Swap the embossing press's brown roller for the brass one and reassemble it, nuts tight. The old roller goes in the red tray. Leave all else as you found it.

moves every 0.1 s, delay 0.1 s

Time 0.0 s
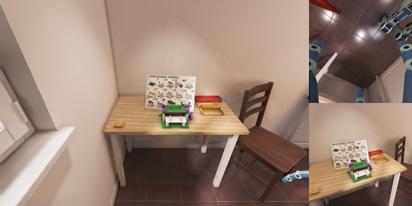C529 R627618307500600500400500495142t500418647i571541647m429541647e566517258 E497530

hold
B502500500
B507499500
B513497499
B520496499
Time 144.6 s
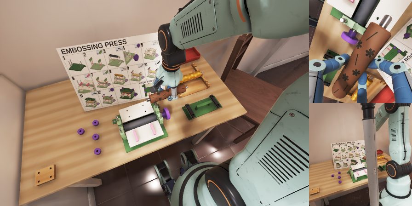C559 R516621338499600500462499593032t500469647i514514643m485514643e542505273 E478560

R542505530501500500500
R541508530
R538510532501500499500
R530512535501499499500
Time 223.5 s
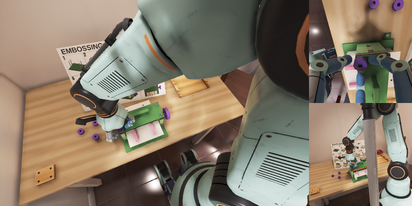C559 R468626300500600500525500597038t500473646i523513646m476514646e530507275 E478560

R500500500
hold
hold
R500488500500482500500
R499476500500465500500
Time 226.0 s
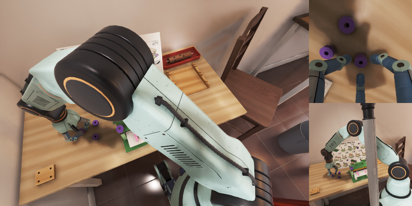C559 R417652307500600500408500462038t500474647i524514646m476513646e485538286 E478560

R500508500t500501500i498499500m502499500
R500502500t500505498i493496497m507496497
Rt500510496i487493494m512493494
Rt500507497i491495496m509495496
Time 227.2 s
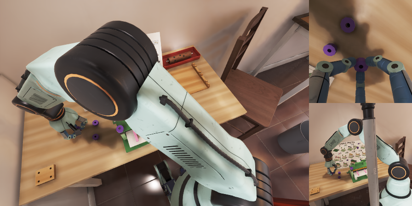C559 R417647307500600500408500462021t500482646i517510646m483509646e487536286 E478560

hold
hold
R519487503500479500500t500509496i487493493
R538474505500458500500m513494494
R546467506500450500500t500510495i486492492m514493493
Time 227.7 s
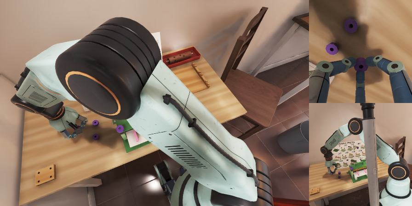C559 R420644307500600500413500451021t500482646i517510646m484509646e490533285 E478560

R544468505500450499500t500511495i485491492m515493493
R544469506500449499500
R544469506500449499500
R545469505500450499500
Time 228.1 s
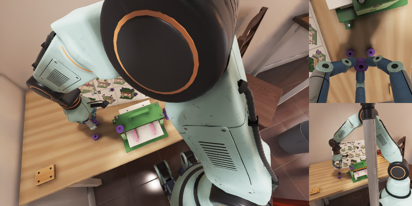C559 R440630310499600500472500404021t500482646i517510646m484509646e508518283 E478560

R544471505500450499500
R538480505500450499500
R531488504500453499500
R518494502500470499500
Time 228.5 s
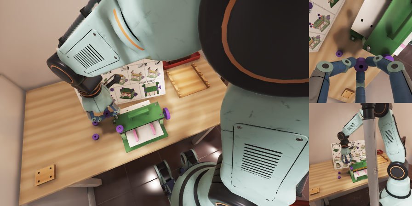C559 R458618312499600500545501411021t500482646i517510646m484509646e524510278 E478560

hold
hold
hold
R500507500500500499500
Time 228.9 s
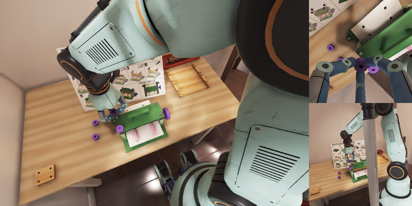C559 R463617312500600500567500426021t500482646i517510646m484509646e528508277 E478560

R500513500
R500514501
R500511501
R500508500
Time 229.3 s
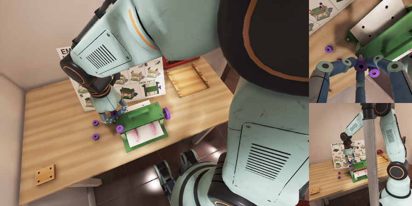C559 R463621312501600500567499426021t500482646i517510646m484509646e526509278 E478560

R500507500
R500506500
R500504500
R500502500
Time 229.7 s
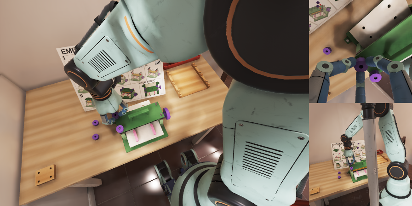C559 R463624312501600500567499426021t500482646i517510646m484509646e524510279 E478560

hold
hold
hold
R500503500
R500506500
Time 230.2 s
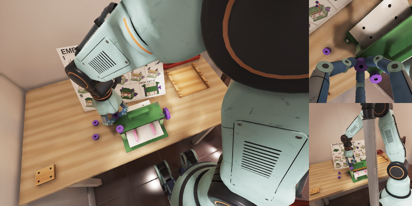C559 R463625312501600500567500426021t500482646i517510646m484509646e524510279 E478560

R500505500
R500503500500504500500
R500503500500524500500
R500502500500546500500i484493492
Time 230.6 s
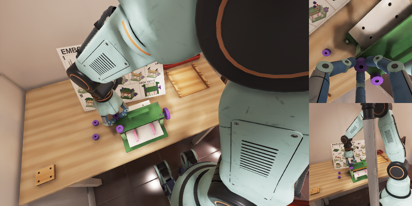C559 R463627312501600500562500421021t500482646i517509646m484509646e523510280 E478560

R500502500500557500500
R500502501500558500500
R500502501500558500500
R500502500500559500500
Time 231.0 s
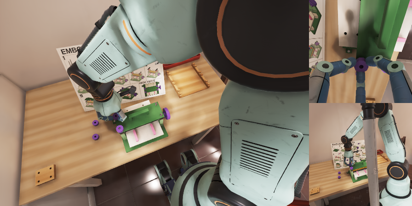C559 R463627313500600500484500401021t500483646i517510646m485510646e523510280 E478560

R500502500500559500500
R500502500499559500500
R500502500500559500500
R500502500500558500500
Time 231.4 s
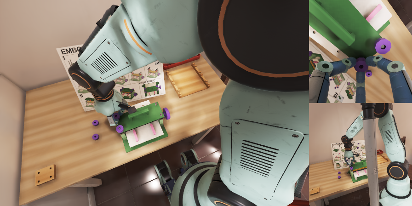C559 R463627313500600500413500450021t500482646i517510646m485509645e524510280 E478560

R500502500500559500500
R500502500500558500500
R500502500500558500500
R500502500500558500500
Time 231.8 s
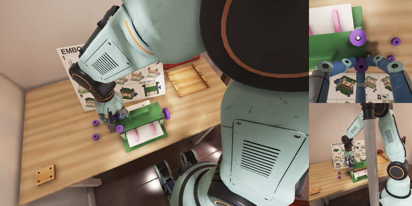C559 R463627313500600500406500535021t500482646i517510646m485509645e524510280 E478560

R500502500500559500500
R500502500500559500500
R500502500500559500500
R499502500500559500500
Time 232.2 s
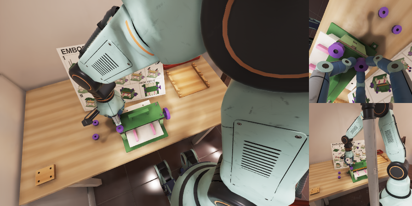C559 R463627312500600500467500594021t500482646i517509646m485509645e524510280 E478560

R499502500500560500500
R500502500500559500500
R500502500500559500500
R499502500500559500500
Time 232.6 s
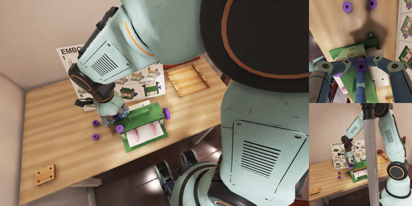C559 R463627312500600501552499586021t500482646i517509646m485509645e524510280 E478560

R499502500500559500500
R500502501500559500500
R500502501500558500500
R500502501500555499500t500508496i487495494m511495494
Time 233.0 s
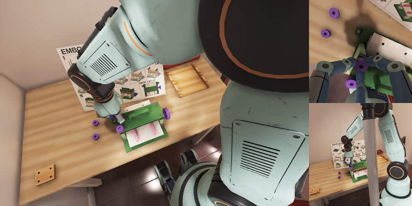C559 R463627312500600500599500514021t500482646i517510646m484509646e524510280 E478560

R500502500500535499500t500503499i495498499m504498499
R500501500500514500500t500499500i501500500m499501500
R501500500t500497500i503501500m498501500
R501500501500495500500t500495500i504503500m496502500
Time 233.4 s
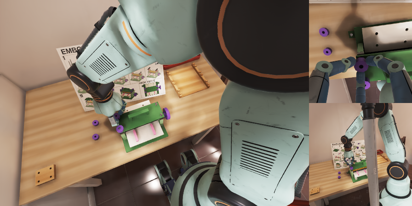C559 R463627312501600500596500472024t500481646i518510646m483510646e523510280 E478560

R500499501500474500500t500494500i505504500m495503500
R500497501500453500500t500494500i503502500
R500497500500444500500t500497501m497502501
R500498500500443500500
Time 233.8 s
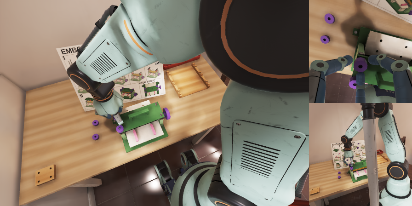C559 R463626312501600501598499520036t500474646i523513646m478513646e524510280 E478560

R500500500500443500500
R500500500500442500500
R500500500500442500500
R501500500500443500500
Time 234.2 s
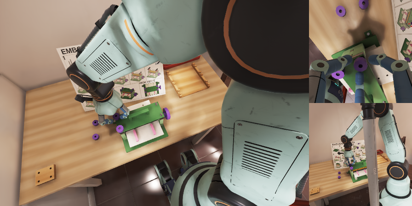C559 R463626312500600501547499588035t500474647i523513646m478511646e524510279 E478560

R501500501500443500500
R500500500500442500500
R500500500500442500500
R500500500500442500500
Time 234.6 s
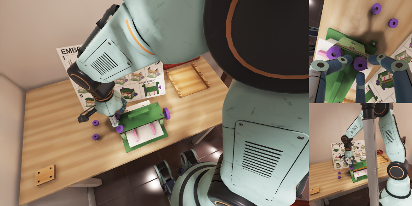C559 R463626312500600501462499592037t500474647i523513646m477513647e524510279 E478560

R500500500500443500500
R500500500500442500500
R500500500500442500500
R500500500500441499500
